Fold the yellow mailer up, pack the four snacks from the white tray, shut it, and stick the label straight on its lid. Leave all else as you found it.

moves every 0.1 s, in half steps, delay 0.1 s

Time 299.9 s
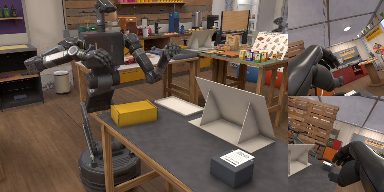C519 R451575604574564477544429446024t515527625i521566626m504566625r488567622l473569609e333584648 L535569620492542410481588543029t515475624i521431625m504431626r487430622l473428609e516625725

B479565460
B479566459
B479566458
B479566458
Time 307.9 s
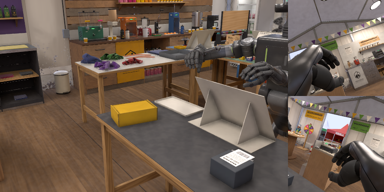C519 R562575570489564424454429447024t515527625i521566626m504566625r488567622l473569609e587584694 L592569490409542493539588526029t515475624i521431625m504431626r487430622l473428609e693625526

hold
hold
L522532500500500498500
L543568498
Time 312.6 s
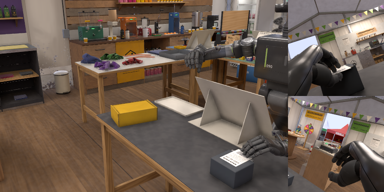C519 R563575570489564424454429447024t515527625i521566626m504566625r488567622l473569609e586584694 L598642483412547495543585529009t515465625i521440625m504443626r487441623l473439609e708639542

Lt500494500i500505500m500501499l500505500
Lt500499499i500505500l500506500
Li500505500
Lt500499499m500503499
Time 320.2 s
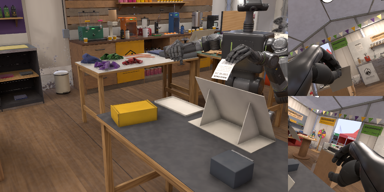C519 R547575620506564423466429438024t515527625i521566626m504566625r488567622l473569609e543584747 L593561549413542473533588534000t515458624i521446625m504446625r488443621l472447609e688619598

B479434526
B479435525
B480438524
B481440523
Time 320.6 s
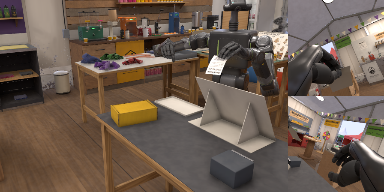C519 R538575638512564424471429436024t515527625i521566626m504566625r488567622l473569609e525584764 L590561571416542466530588536000t515458624i521446625m504446625r488443621l472447609e681619627

B482443522
B482446521
B484450520
B485455518
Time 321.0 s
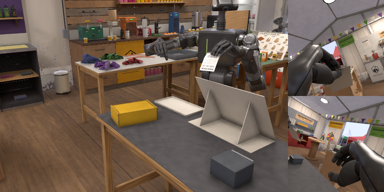C519 R529575652517564425475429434024t515527625i521566626m504566625r488567622l473569609e507584777 L585561589418542461527588538000t515458624i521446625m504446625r488443621l472447609e672619651

Lt501493498m499501500 B487459516
B488465513
B490470511
B492477509
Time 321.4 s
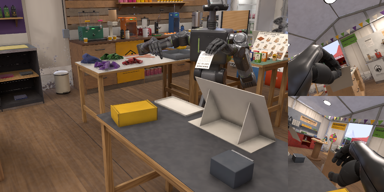C519 R522575663521564426479429433024t515527625i521566626m504566625r488567622l473569609e494584786 L582561602420542457525588540000t515457624i521446625m504445626r488443621l472447609e665619668

B494482507
B496488505
B498494502
B500496502
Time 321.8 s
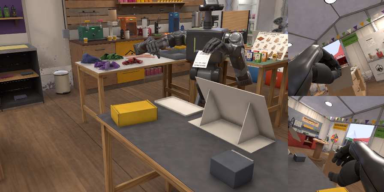C519 R519575667523564426480429433024t515527625i521566626m504566625r488567622l473569609e488584790 L580561608421542455524588540000t515457624i521446625m503445626r488443621l472447609e662619676

B501492505
B501485510
B502476515
B503469520
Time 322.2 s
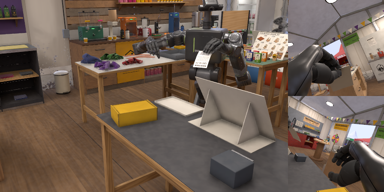C519 R519575666524564427482429432024t515527625i521566626m504566625r488567622l473569609e485584790 L580562608422542454523588541000t515457624i521446625m503445626r488443621l472447609e660619679

B504462524
B504456527
B505451531
B506447534
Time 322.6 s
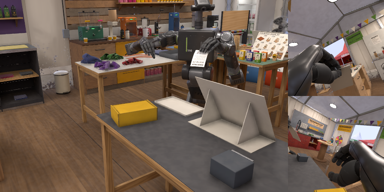C519 R510575667529564429486429431024t515527625i521566626m504566625r488567622l473569609e469584787 L576561613425542448521588542000t515457624i521446625m503445626r488443621l472447609e652619689

B507443537
B507439539
B507436540
B507435541
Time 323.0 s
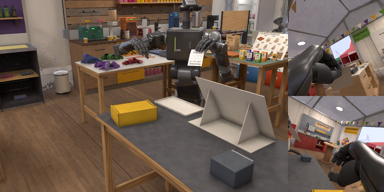C519 R500575665537564432494429430024t515527625i521566626m504566625r488567622l473569609e445584780 L571561619432542440516588544000t515457624i521446625m503445626r488443621l472447609e638619703

B507436541
B507437540
B507438539
B507439538
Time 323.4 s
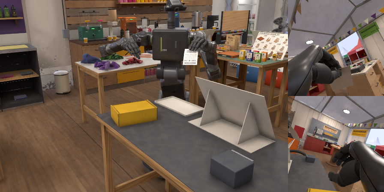C519 R487575663545564437503429430024t515527625i521566626m504566625r488567622l473569609e419584770 L563561626440542432510588546000t515457624i521446625m503445626r488443621l472447609e620619717

B506443536
B506448534
B505453530
B504458526
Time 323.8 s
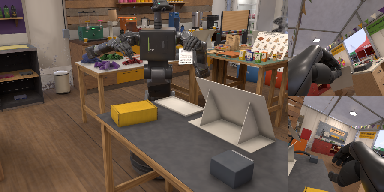C519 R476575659552564443511429431024t515527625i521566626m504566625r488567622l473569609e396584757 L556561631448542426505588547000t515457624i521446625m503445626r488443621l472447609e602619727

B503464523
B503471519
B502478514
B501485509
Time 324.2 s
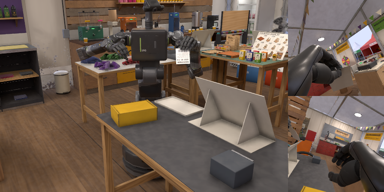C519 R470575656556564447516429432024t515527625i521566626m504566625r488567622l473569609e383584748 L552561634453542422502588547000t515457624i521446625m503445626r488443621l472447609e591619733

B501493504
B502496503
B504490507
B508480514
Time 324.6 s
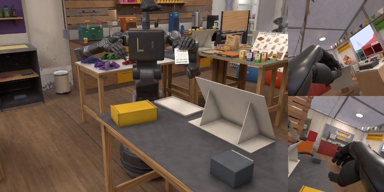C519 R468575654557564448517429432024t515527625i521566626m504566625r488567622l473569609e380584745 L551561634455542421501588547000t515457624i521446625m503445626r488443621l472447609e587619734

Lt500494497i500505498m501503498 B512471520
B515462526
B518454531
B522448535
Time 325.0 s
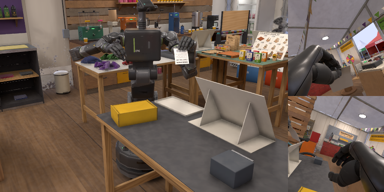C519 R465575648559564451521429433024t515527625i521566626m504566625r488567622l473569609e370583734 L548561633459542419498588547000t515458624i521446625m504446625r488443621l472447609e578619734

B524445538
B525442541
B526440542
B526439542
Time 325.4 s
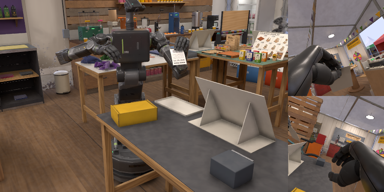C519 R458575634565564458529429436024t515527625i521566626m504566625r488567622l473569609e355584708 L543561628469542415493588546000t515458624i521447625m504446625r488443621l472447609e561619733

B525439541
B524442540
B523447537
B520452533
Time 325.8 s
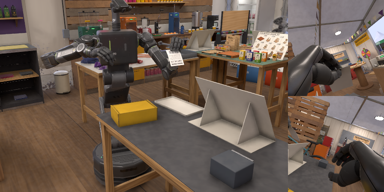C519 R451575618570564467536429440024t515527625i521566626m504566625r488567622l473569609e340584679 L536561623480542412487588545000t515458624i521447625m504446625r488443621l472447609e542619730

B517459528
B514467523
B510476517
B506485510
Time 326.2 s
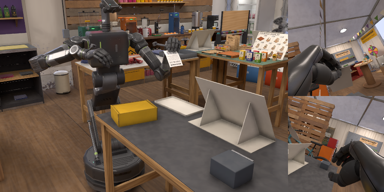C519 R449575606572564473542429443024t515527625i521566626m504566625r488567622l473569609e333584657 L533561618488542410483588544000t515458624i521447625m504446625r488443621l472447609e529619726

B502494504
hold
Lm500501500
hold
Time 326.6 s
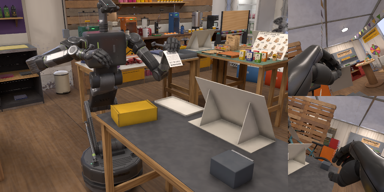C519 R449575604573564475543429444024t515527625i521566626m504566625r488567622l473569609e332584652 L533561618490542410482588544000t515458624i521447625m504446625r488443621l472447609e526619725

hold
hold
hold
hold
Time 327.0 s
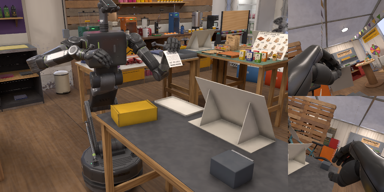C519 R449575604573564475543429444024t515527625i521566626m504566625r488567622l473569609e331584652 L533561618490542410482588544000t515458624i521447625m504445626r488443621l472447609e526619725

hold
hold
hold
R503518496500492512500 L465524503
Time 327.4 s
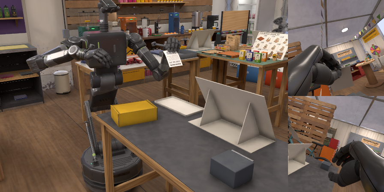C519 R449575604573564475543429444024t515527625i521566626m504566625r488567622l473569609e331584652 L533561618490542410482588544000t515458624i521447625m504445626r488443621l472447609e526619725

R506538491501482525500 L428552505
R505548487500478531500 L408568503
R505546487500480533500 L410564503
R506546489500480533500 L412564504e442546526
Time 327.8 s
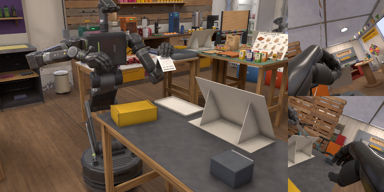C519 R450582602565573482558436449024t515527625i521566626m504566625r488567622l473569609e332575650 L521570618490542410482588544000t515458624i521447625m504445626r488443621l472447609e517627726

R508546489500478533500 L413566506e461536535
R508548489500478531500 L413566506e469530537
R510548492500478531500 L413566506e463528534
R508548491500478533500 L414568504e441532530
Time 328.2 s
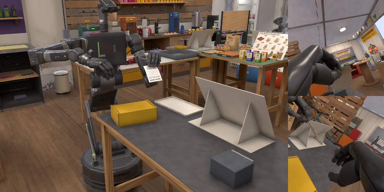C519 R450593600549587491577452459024t515527625i521566626m504566625r488567622l473569609e338571646 L503584619490542410482588543000t515458624i521447625m504445626r488443621l472447609e506636733

R508548489500478533500 L414570504
R508548489500478531500 L420574503
R510550492500478531500 L426580504
R510550492498478532500e561494481 L434586504
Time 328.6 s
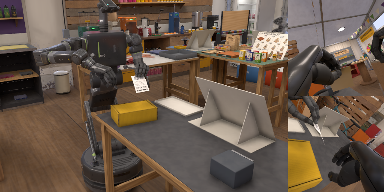C519 R451604597530595497591471472024t515527625i521566626m504566625r488567622l473569609e347571642 L485599619490542410482588543000t515458624i521447625m504445626r488443621l472447609e491642739

R510548490498480532500e562490483 L442584503t501494499m500503499e442512536
R510548490498480532500 L465566503e473508525
R512550490500478533500 L487546504e495504517
R512550490500478531500 L500526502e504502509
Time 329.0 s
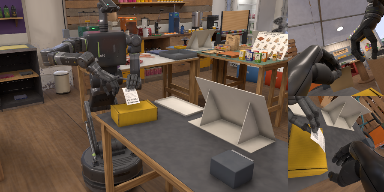C519 R452615595507600500599493487024t515527625i521566626m504566625r488567622l473569609e360571639 L473616620490542410482588543000t516458624i521447625m504445626r488443621l472447609e479645746

R510546492501480529500 L502516502
R505530497498488520500 L502506502
R502508500499496508500
hold
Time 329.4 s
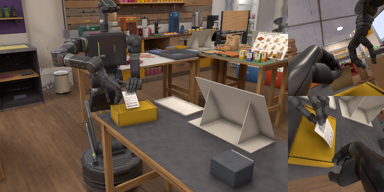C519 R453625593488599500599512501024t515527625i521566626m504566625r488567622l473569609e374571638 L473620619490542410482588544000t516458624i521446625m504445626r488443621l472447609e479646747

hold
hold
hold
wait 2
L502498502
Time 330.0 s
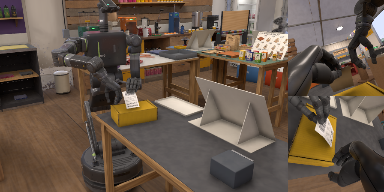C519 R453624593488599500599512500024t515527625i521566626m504566625r488567622l473569609e374571638 L473620620490542410482588544000t516458624i521446625m504445626r488443621l472447609e479646747

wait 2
L502500500498498502500
L502504500497494504500
L500508500499492506500
L500506498499494506500
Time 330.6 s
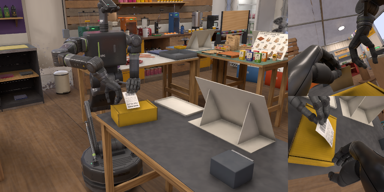C519 R453624593488599500599512500024t515527625i521566626m504566625r488567622l473569609e374571638 L474621619491541409480588542000t516458624i521446625m504445626r488443621l472447609e477646747

L502504500
L502500502498498500500
hold
hold
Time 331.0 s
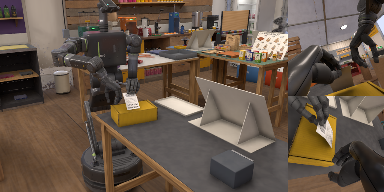C519 R453624593488599500599512500024t515527625i521566626m504566625r488567622l473569609e374571638 L474622619493540409477588541000t516458624i521446625m504445626r488443621l472447609e472645748

hold
Le511500498
hold
Le523500498
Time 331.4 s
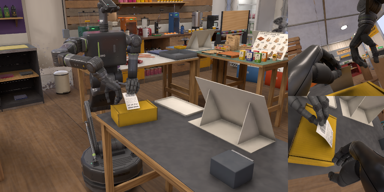C519 R453624593488599500599512500024t515527625i521566626m504566625r488567622l473569609e374571638 L474622619493540409477588541000t516458624i521446625m504445626r488443621l472447609e472645748

Le529500499
L502498502e531500498
Le533500498
Le539500497
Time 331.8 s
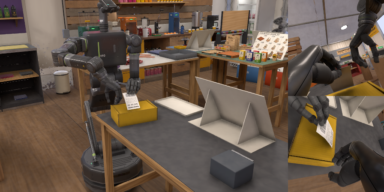C519 R453624593488599500599512500024t515527625i521566626m504566625r488567622l473569609e374571638 L474622619493540409477588541000t516458624i521446625m504445626r488443621l472447609e477645748

Le550496495
Le563494492
Le574488488
Le578484486
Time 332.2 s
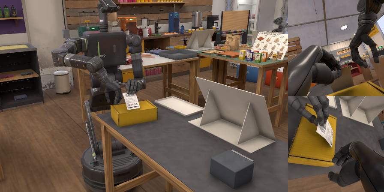C519 R453624593488599500599512500024t515527625i521566626m504566625r488567622l473569609e374571638 L474622619493540409477588541000t516458624i521446625m504445626r488443621l472447609e487645747

L500504502t500493497m500503498r500501500e555484490
R505500507 L500512502t500492497e525492497
R525510521 L499512506t500494498e507500503
R548520536 L496512511498500500500e502502511
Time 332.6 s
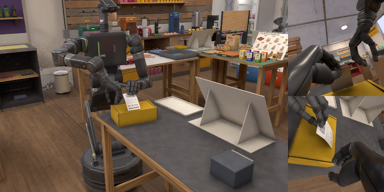C519 R454625594488599500599512500024t515527625i521566626m504566625r488567622l473569609e374571638 L474624619493540409477588541000t516457624i521446625m504446625r488444621l472447609e498642745

R561526542 L495516515494500497500e499502514
R565526543 L495520517493500497500e499502516
R566528539 L495524517493500497500
R563526534 L495524515493500497500
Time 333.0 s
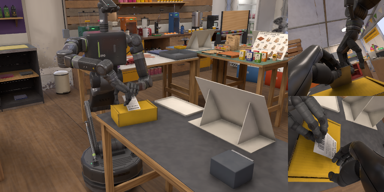C519 R466631602488599500599512500024t515527625i521566626m504566625r488567622l473569609e381573638 L473627622494537407479590537000t516458624i521446625m504446625r488444621l472447609e498643748

R541516522 L496526511493500497500
R515506507 L497524507493500497500
R502508502 L497516504
R500518502
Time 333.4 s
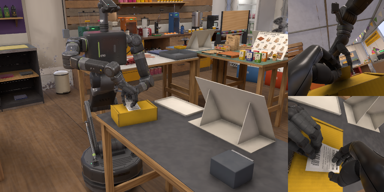C519 R474634605488599500599512500024t515527625i521566626m504566625r488567622l473569609e388575639 L472633623495532406481593533000t516458624i521446625m504446625r488444621l472447609e501642749

R502520502
R502516502
R500512502
R498516502
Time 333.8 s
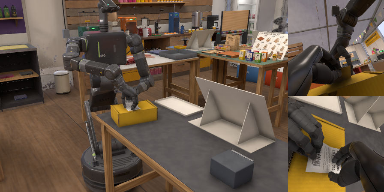C519 R474637605488599500599512500023t515527625i521564625m504566625r488567622l473569609e389577640 L472633623495532406481593533000t516458624i521446625m504446625r488444621l472447609e501642749

Rm500501500 Lt500493497m500502499
Ri500503501 Lt501491497i499506498r500501500
Ri500505501m499503501 Lt501490497m500503499
hold
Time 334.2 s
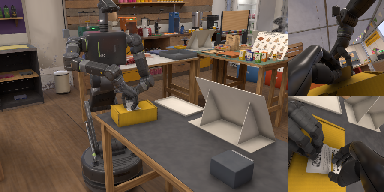C519 R474638605489599500599511500022t515527625i521563625m504564624r488567622l473569609e389578640 L472633623495532406481593533000t515458624i521446625m504446625r488445621l472447609e501642748

Ri500506501 Lt501490496i499507497r500501500
Rm500504502 Lt501490496i500508497m501504498
R496512501i500507502
Lt501495499i500504499m500502500
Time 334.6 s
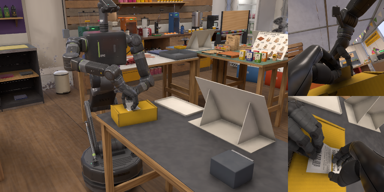C519 R474638605489599500599511500022t515527625i521564624m504565624r488567622l473569609e389578640 L472633623495532406481593533000t515457624i521446625m504446625r488446621l472447609e501642748

Ri500507502m500504502 Lt500499500i499500500m499500500
Ri500508502m500505502 Lt500501500i499499500m499499500r500498500l500499500
L500498500t500501500i500498500m500498500r500497500l500498500
Ri500509502 Lt500502500i500497500m500497500r500496500l500497500
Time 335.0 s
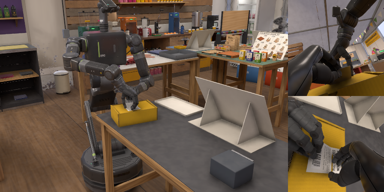C519 R474638605489599500599511500023t515527625i521564625m504565625r488567622l473569609e389578640 L472633623495532405481593533000t515459625i521445625m503445625r488445621l472447609e501642748

Rm500505502 Lt500503500i500496500m500496500r500497500l500496500
L499498504t500509500i500493500m500494500r500494500l500491500
Ri500509502 L496500509t500510499i500495500r500496500l500493500e492506511
Ri500510502 L495500515t501508499l500494500
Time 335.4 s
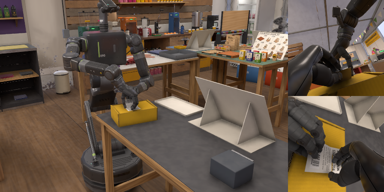C519 R474638605489599500599511500023t515527625i521565625m504566625r488567622l473569609e389578640 L472633624495532406481593533012t514467625i521440625m503440625r488439621l472440609e501642749

Rm500505503 L492498519
L492496523m501500500
L489498524t503497499
Rm500505502 L489500524t504496499
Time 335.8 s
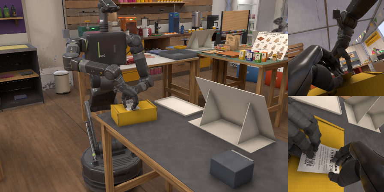C519 R474637605489599500599511501025t515527625i521567626m504566626r488567622l473569609e389578640 L471633627495532405481593532021t512474624i521438625m504438626r488438621l472436609e500643751

Ri500508501 L487498524t505495499
L490496520t505494499
L499500508t500497501
Ri500505501
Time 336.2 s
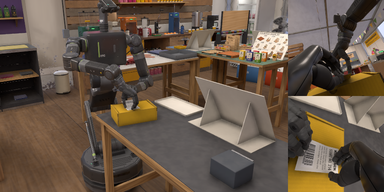C519 R474637605489599500599511500026t515527625i521569626m504568626r488567622l473569609e389578640 L469633631495532405481593533016t517469623i521438625m504438626r488438621l472436609e500644755

L500500498t498500501
Ri500504501m499503501 Lt499500500
hold
Ri500504501
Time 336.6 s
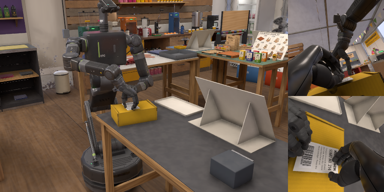C519 R474637605490599500599510501026t515527625i521568626m504567626r488567622l473569609e389578640 L469633631495532405481593533015t515468625i521438625m504438626r488438621l472436609e500644755

Ri500503501
Rm500503501
Ri500503501 L499500496
L499502496
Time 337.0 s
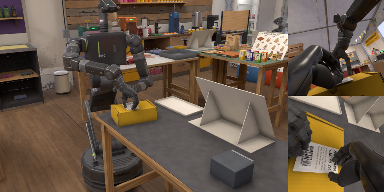C519 R474637605490599500599510500026t515527625i521568626m504567626r488567622l473569609e389578640 L469633631495532405481593533015t515468624i521438625m504438626r488438621l472436609e500644755

Ri500502501
Rm500502501
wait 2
R494504501i500502501 L503488527
R494492501e498486498 L508476554
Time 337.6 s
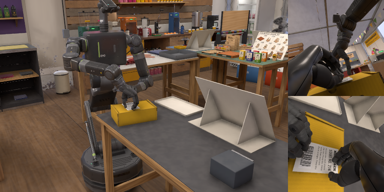C519 R475637605490599500599510500025t515527625i521567626m504567626r488567622l473569609e389578640 L469633630495532405481593533015t515468624i521438625m504438626r488438621l472436609e500644755

R493482503i500501500m500501500 L521472559
R493476513i500499499m500499499 L533472551
R484482544i500498499m500498499 L548472548
R474494570500498500500i500498499 L554470549
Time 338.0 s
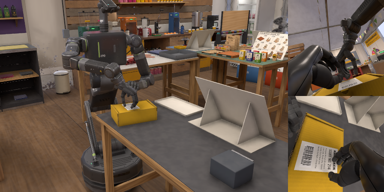C519 R473635606488599500599512500027t515527625i521569626m504568626r488567622l473569609e387576639 L473629641495533406481592533015t515468624i521438625m504438626r488438621l472436609e503643765

R479508559500496500500 L536478533
R488516530m500499500
R496518509 L502498500
R498518502 L500500498
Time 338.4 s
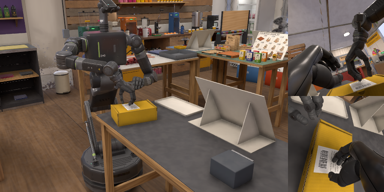C519 R470636617488599499599512502025t515527625i521567625m504567625r488567622l473569609e379576638 L481624647494532406481593533015t515468624i521438625m504438626r488438621l472436609e509640772

R500516500e504502501
R500514502
R498514502
R496510501i500502501
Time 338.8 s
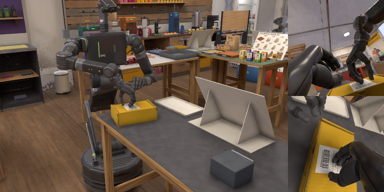C519 R470638617489599500599511502023t515527625i521565625m504564625r488567622l473569609e379576638 L481625647495532406481593533015t515468624i521438625m504438626r488438621l472436609e509640772

R496500501m500503501
R496488501i500503501
R497478504m500503501
R496472509m500501500
